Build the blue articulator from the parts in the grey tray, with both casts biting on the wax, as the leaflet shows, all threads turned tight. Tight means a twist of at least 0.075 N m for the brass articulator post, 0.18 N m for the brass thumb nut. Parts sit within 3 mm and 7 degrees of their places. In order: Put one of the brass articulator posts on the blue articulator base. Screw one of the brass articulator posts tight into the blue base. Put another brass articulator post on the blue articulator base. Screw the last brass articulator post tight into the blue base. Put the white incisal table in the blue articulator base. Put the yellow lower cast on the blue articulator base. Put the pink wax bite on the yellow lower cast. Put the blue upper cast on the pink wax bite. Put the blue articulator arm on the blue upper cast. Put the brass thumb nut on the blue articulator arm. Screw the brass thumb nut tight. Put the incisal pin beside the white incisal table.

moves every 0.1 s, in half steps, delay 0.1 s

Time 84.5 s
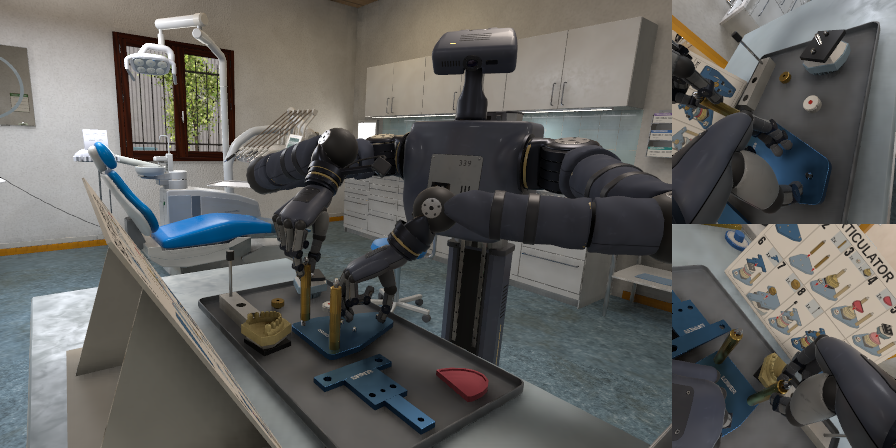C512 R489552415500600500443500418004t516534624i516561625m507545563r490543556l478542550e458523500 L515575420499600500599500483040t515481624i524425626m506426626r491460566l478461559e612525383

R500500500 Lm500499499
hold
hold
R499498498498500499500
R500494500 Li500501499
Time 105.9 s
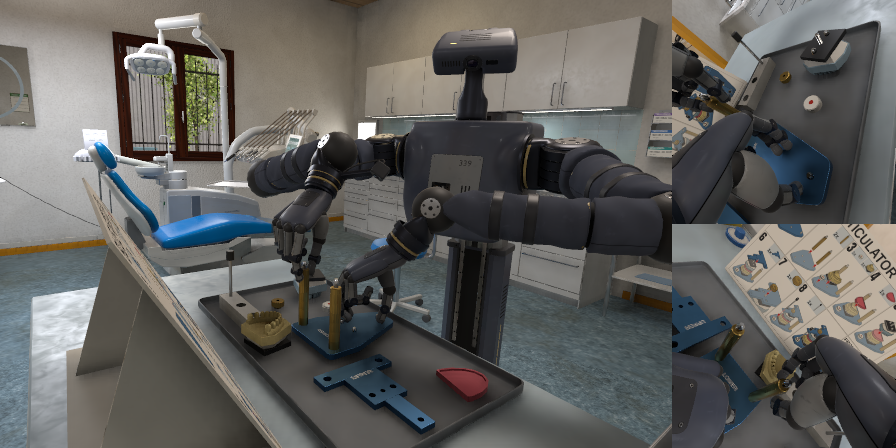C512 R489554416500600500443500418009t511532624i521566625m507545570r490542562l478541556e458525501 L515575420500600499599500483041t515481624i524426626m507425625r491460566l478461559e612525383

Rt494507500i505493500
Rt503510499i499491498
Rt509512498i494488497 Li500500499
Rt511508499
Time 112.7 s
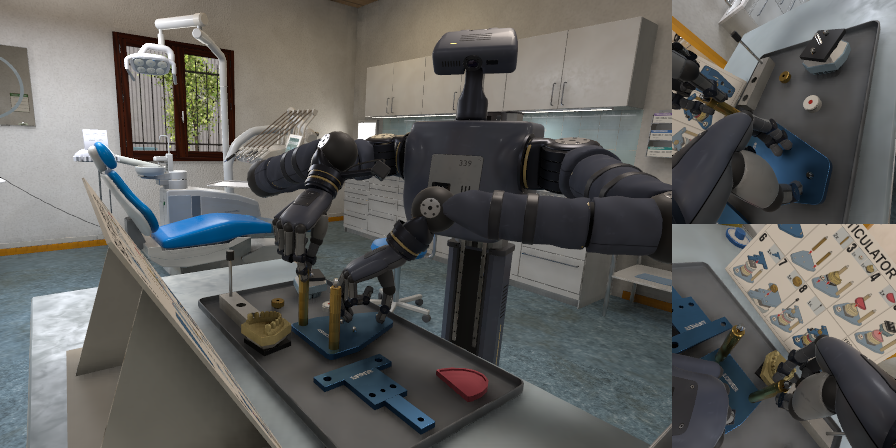C512 R489554416500600500443500418001t510538624i521561626m507545570r490542562l478541556e458525501 L515575420500600499599500483040t515480625i524425625m506426625r491460566l478461559e612525383

Rt509511495i496488495
hold
Rt506512495i499487496
Rt501497500i500501500
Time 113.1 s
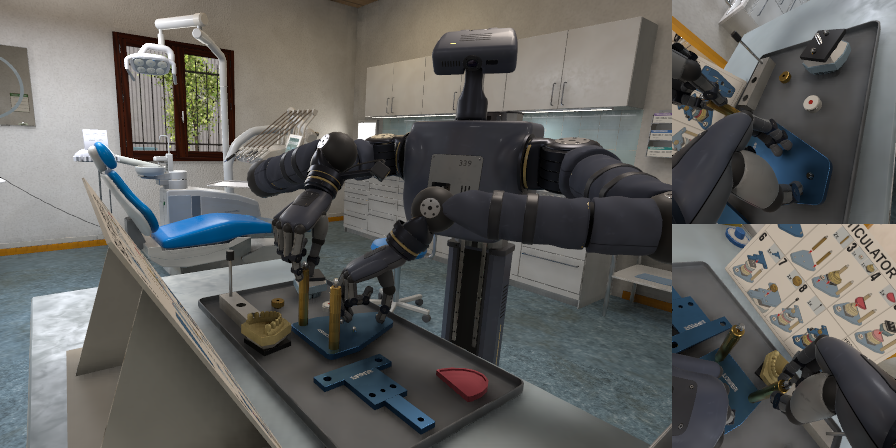C512 R489555416500600500443500418002t517537624i515563625m507545570r490542562l478541556e458525501 L515575420500600499599500483040t515481625i524426625m506426625r491460566l478461559e612525383

Rt500494500i499504500 Lt502498499
Rt498494500i500504500
Rt494497500i504501500
Rt489501500i510498500 Lt502497500
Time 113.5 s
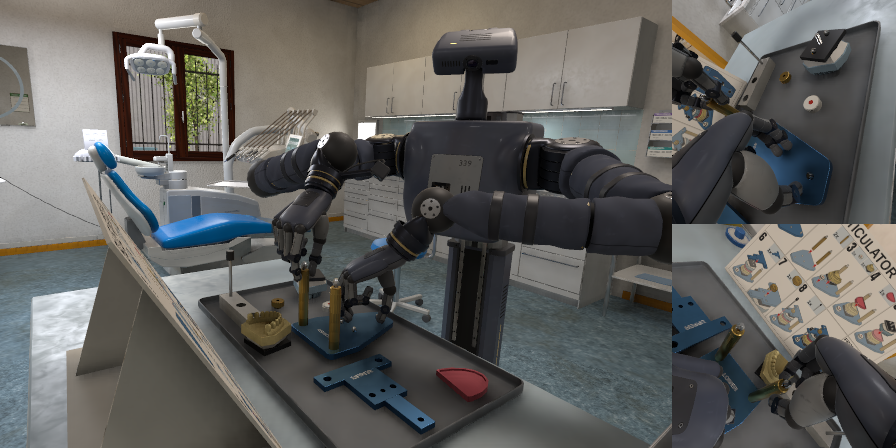C512 R489555416500600500443500418009t516531624i515567625m507545570r490542562l478541556e458525501 L515575420499600500599500483040t515481624i524426625m506426625r491460566l478461559e612525383

Rt487505500i512495500
Rt491507500i509493500
Rt498509500i502492499 Lm501499500
Rt506511499i497489498 Lt502497501
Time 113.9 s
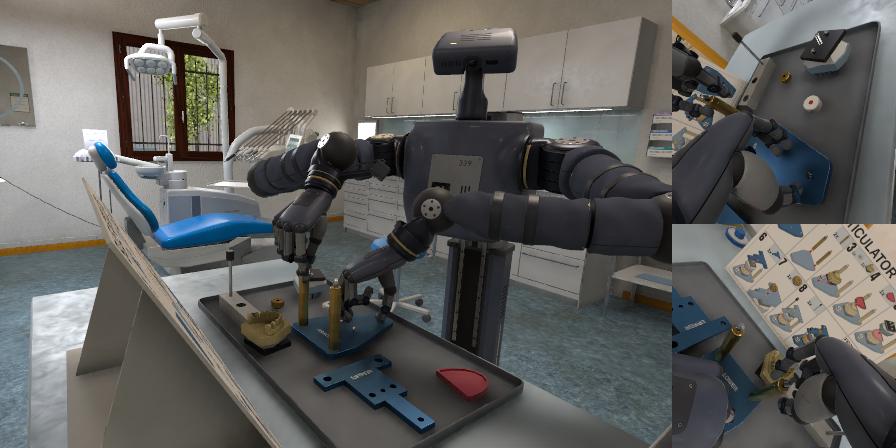C512 R489554416500600500443500418002t503536624i528561626m507545570r490542562l478541556e458525501 L515575420499600500599501483040t515481624i524426625m506426625r491460566l478461559e612525383

Rt510512498i494488496
Rt510507499i495491497
Rt510506499
Rt510507498i496492497 Lm499500500
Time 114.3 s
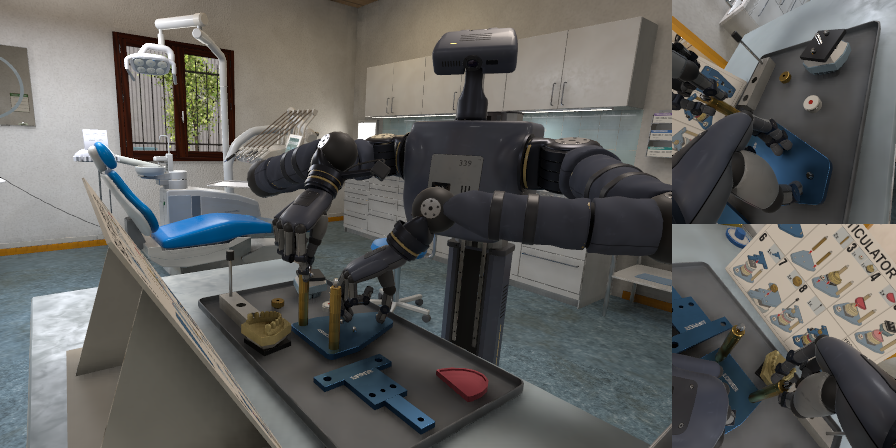C512 R489554416500600500443500418000t506540624i525559626m507545570r490542562l478541556e458525501 L515575420500600500599500483040t515481624i524426625m507425625r491460566l478461559e612525383

Rt511508497i496491496
Ri495490496
Rt510509496
Rt510510496i496488496
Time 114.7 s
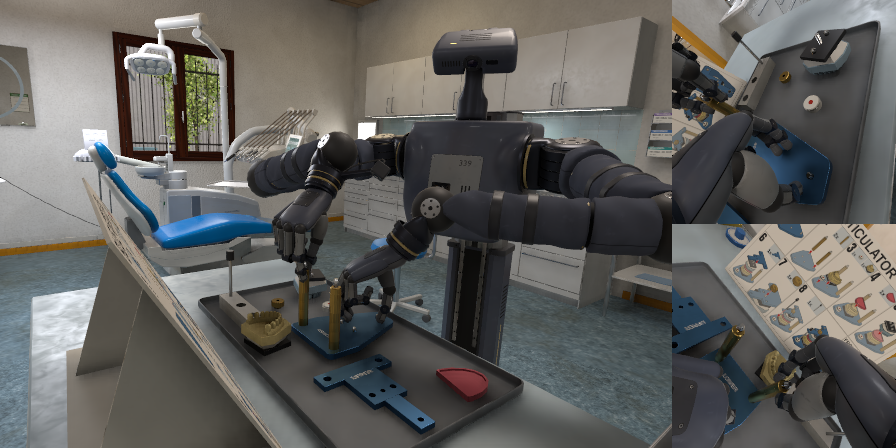C512 R489554416500600500443500418001t510537624i520562626m507545570r490542562l478541556e458525501 L515575420500600500599500483040t515481624i524426625m506425625r491460566l478461559e612525383

Rt509512495
hold
Rt503499499i498500499
Rt502496499i498503499 Li499500500
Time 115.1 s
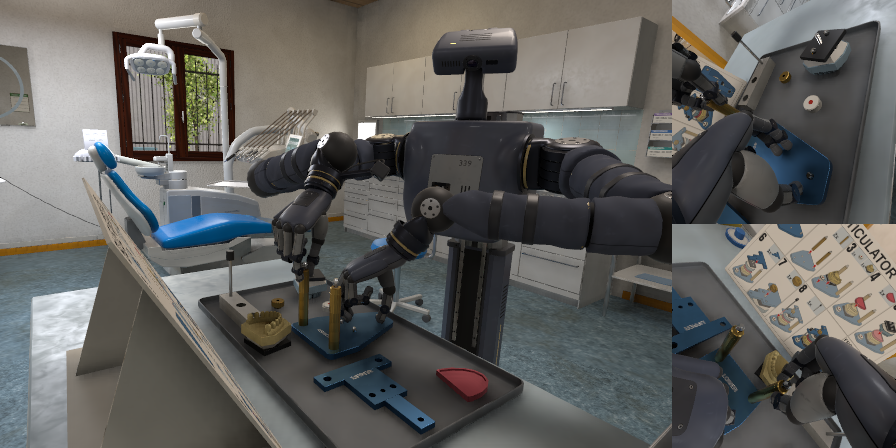C512 R489554416500600500443500418003t516536624i516563626m507545570r490542562l478541556e458525501 L515575420500600500599500483040t515481624i524426625m506425625r491460566l478461559e612525383

Rt501495500i499504499
Rt497496500i502502499
Rt491499500i508499500
Rt487503500i511496500 Lt503497500
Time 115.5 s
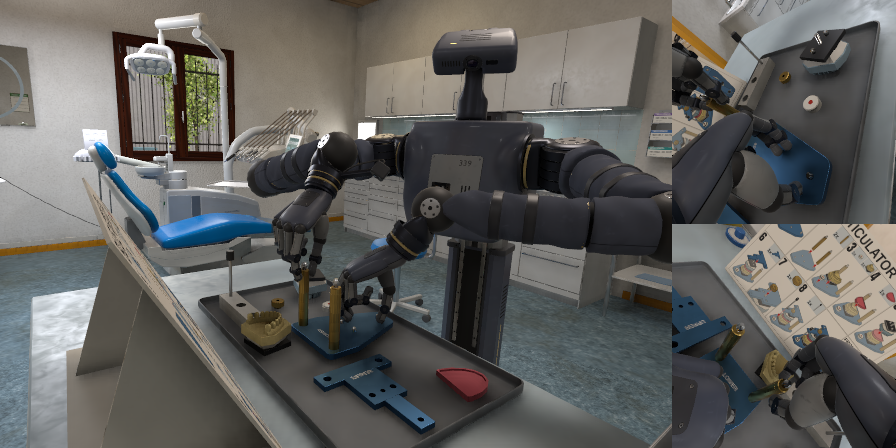C512 R489554416500600500443500418009t513531623i518567625m507545570r490542562l478541556e458525501 L515575420500600499599500483040t515481624i523426625m506425625r491460566l478461559e612525383

Rt488506500i511494500
Rt495508500i505493500
Rt503510499i499491498
Rt509512498i494488497 Li501500500
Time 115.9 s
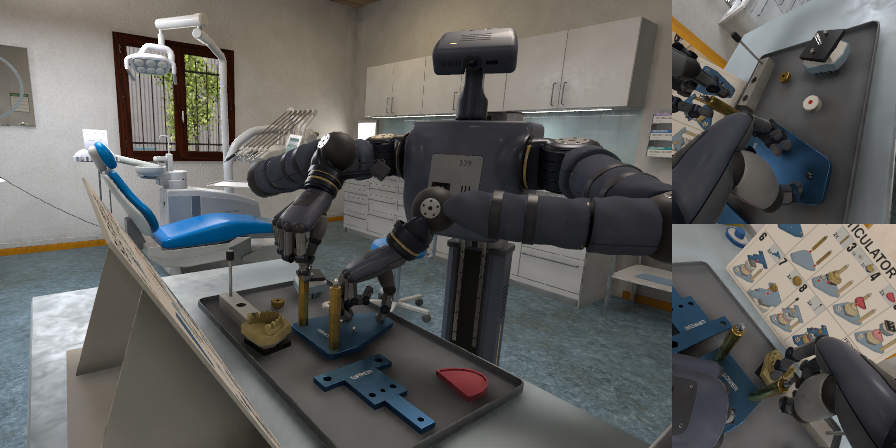C512 R489554416500600500443500418000t503538624i528560625m507545570r490542562l478541556e458525501 L515575420500600499599500483040t515481624i523426625m506425625r491460566l478461559e612525383

Rt511508499
hold
Rt510507499i496492497
Rt510507498
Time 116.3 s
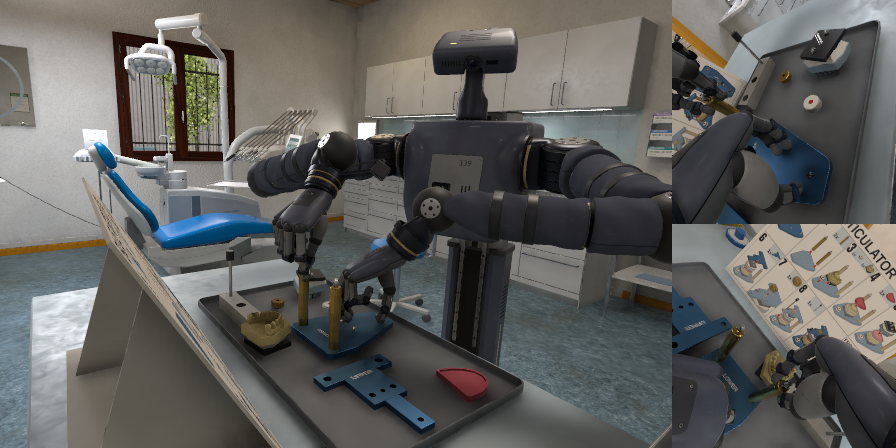C512 R489554416500600500443500418000t506540624i525559625m507545570r490542562l478541556e458525501 L515575420500600499599500483040t515480624i524425625m506425625r491460566l478461559e612525383

Rt510508497i495491496
Rt510509496 Lt502498500
Rt510510496i495489496
Rt510511496
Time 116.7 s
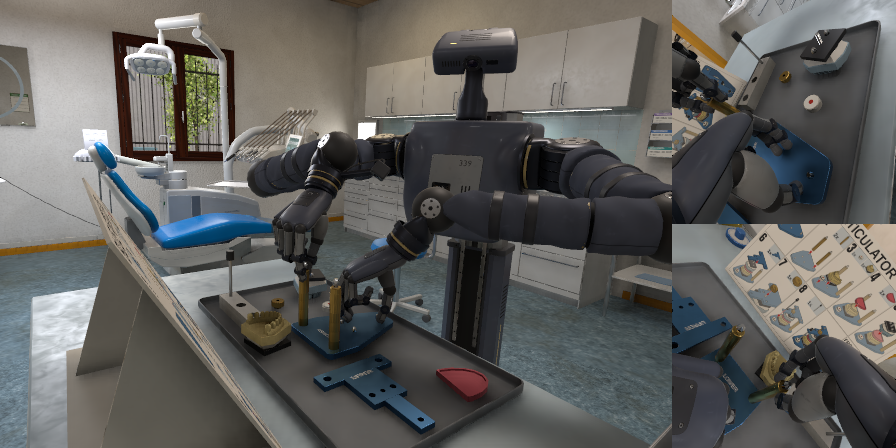C512 R489554416500600500443500418001t510537624i520562626m507545570r490542562l478541556e458525501 L515575420500600500599500483040t515480624i524425625m506425625r491460566l478461559e612525383

Ri498487496 Lt502498501i499501501
Rt503499500i498499500
Rt501497500i499502500
Rt500495499i499504499
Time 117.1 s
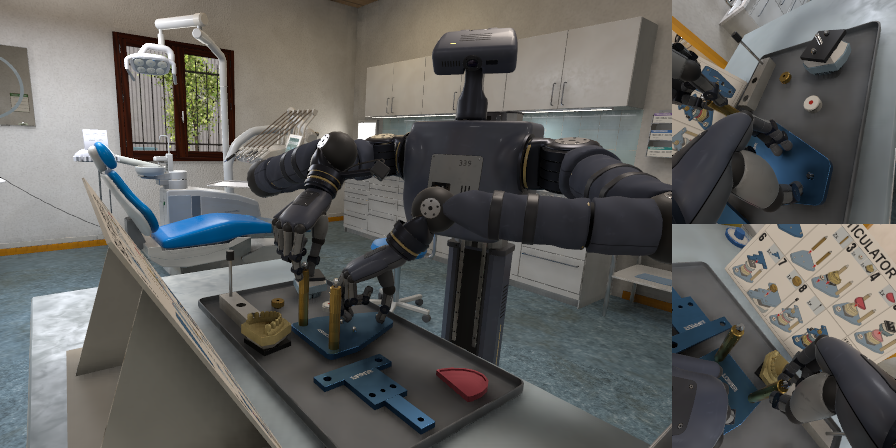C512 R489554416500600500443500418005t517535624i515564626m507545570r490542562l478541556e458525501 L515575420500600500599500483040t515481625i523426626m506425625r491460566l478461559e612525383

Rt499496499i501503499
Rt494498500i506501500
Rt488502500i510497500 Lt502498500i500499500
Rt487505500i512494500
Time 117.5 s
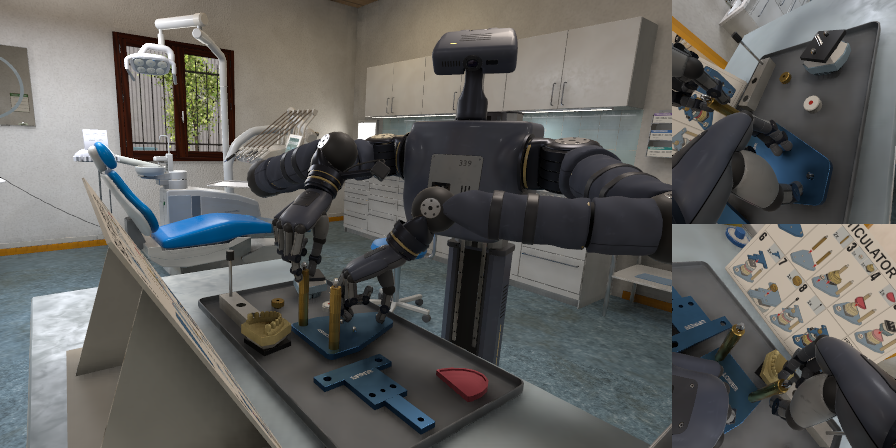C512 R489555416500600500443500418009t511532624i521566626m507545570r490542562l478541556e458525501 L515575420500600500599500483040t515481625i523426626m506425625r491460566l478461559e612525383

Rt491507500i507493500 Li500499499
Rt500509500i501492499
Rt507511498i496489497
Rt510512498i494488496 Lt502498499
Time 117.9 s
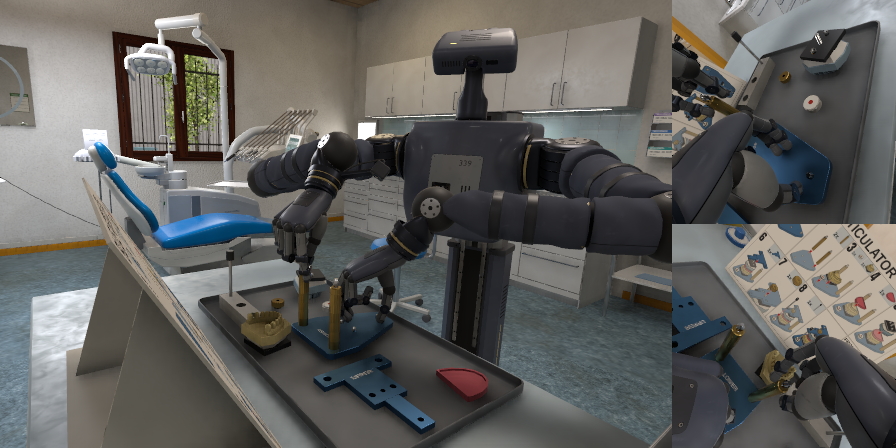C512 R489554416500600500443500418000t505541624i527558625m507545570r490542562l478541556e458525501 L515575420500600499599500483040t515480625i523426625m506425625r491460566l478461559e612525383

Rt510506499i495491497
Rt510506499i496492497
Rt510507498i496492497 Lt502498500
Rt510508497i496491496
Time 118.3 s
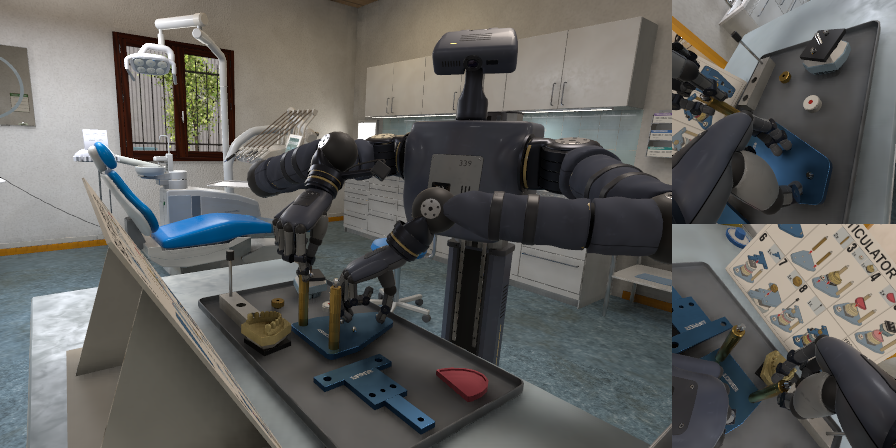C512 R489554416500600500443500418000t507539624i524559625m507545570r490542562l478541556e458525501 L515575420500600500599500483040t515481624i523426625m506425625r491460566l478461559e612525383

Rt510509496i495490496 Lt502498501i501500501
Rt510510496 Lm501500501
Rt509511496i496488496
Rt509512496
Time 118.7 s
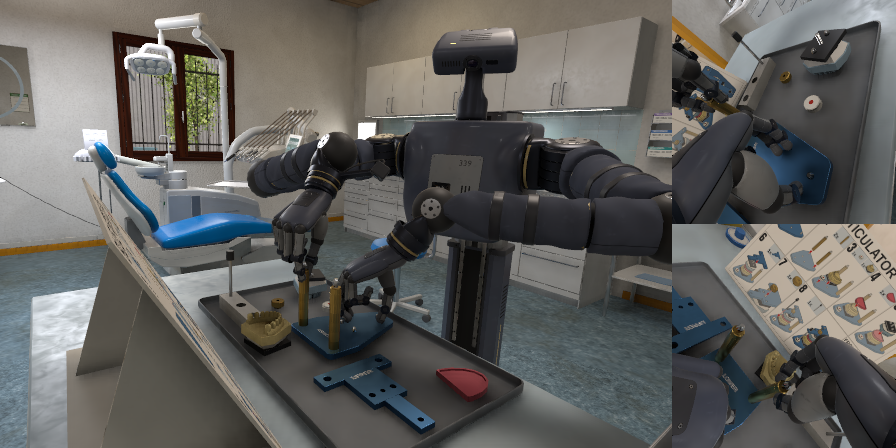C512 R489555416500600500443500418002t513536624i518562626m507545570r490542562l478541556e458525501 L515575420499600500599500483040t516481624i524426626m507426625r491460566l478461559e612525383

hold
Rt503510496i501489496
Rt501502498i500497498 Li500499500m499500500
Rt500495499i499503499
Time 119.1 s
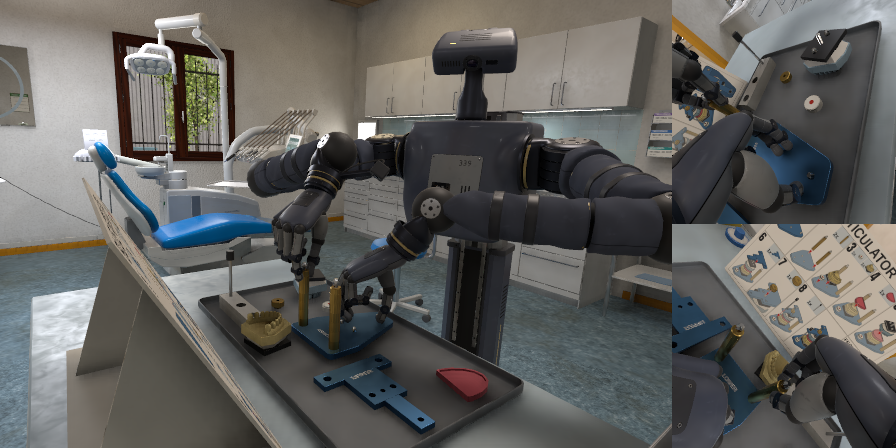C512 R489555416500600500443500418003t516536624i516563625m507545570r490542562l478541556e458525501 L515575420499600500599500483040t516481624i524426626m507426625r491460566l478461559e612525383

Ri499504500 Lt501497500
Rt500496500
Ri500501500 Lt501497501
Rt499499500i501500500
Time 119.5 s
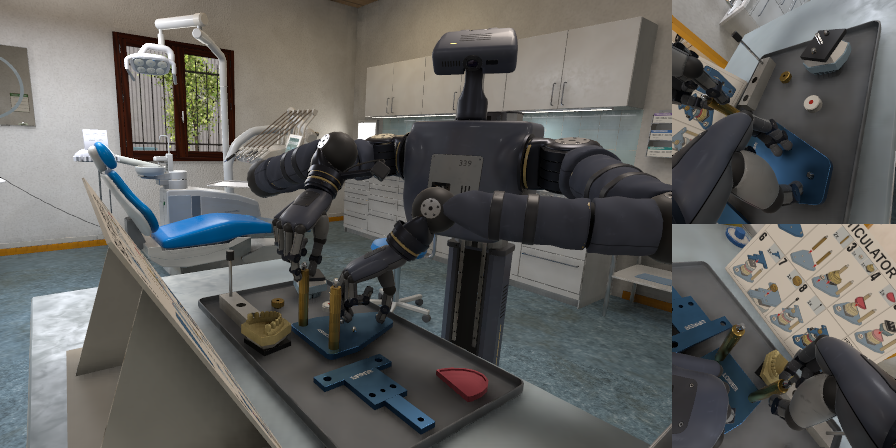C512 R489554416500600500443500418009t516531623i515567625m507545570r490542562l478541556e458525501 L515575420500600499599500483040t515480625i524426625m506426625r491460566l478461559e612525383

Rt500501500i500500501
Rt500499500i500499500m500500502r500499501 Lt501498500i499499500
Rt499497501i500498500m499499504r500500502l501498503
Rt499497501r500500502l501499502
Rt499497501i500499500m499499503r500500502l500500502 Lm501500500
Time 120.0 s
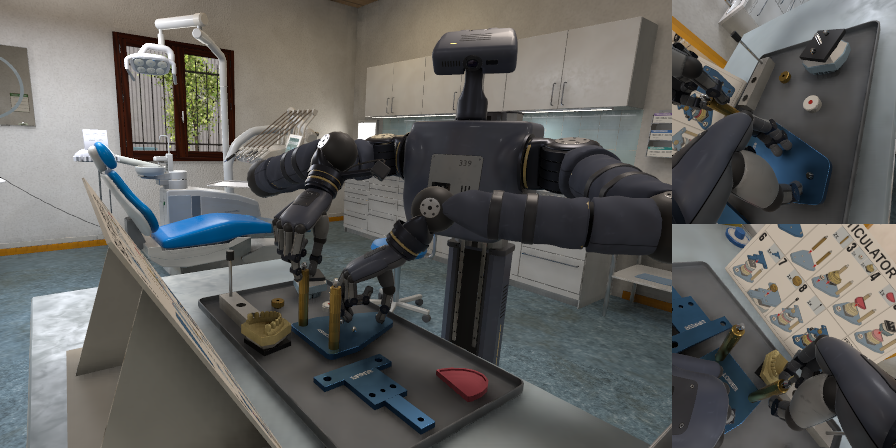C512 R489554416500600500443500418011t515529624i515566626m506544573r490542564l479540558e458525501 L515575420500600499599500483040t515480625i523426625m506426625r491460566l478461559e612525383

R497502497l500500501 Li501500500
Rm500500501r500499501
R496502495r500499501
R494502493l501499501
Rr500499501
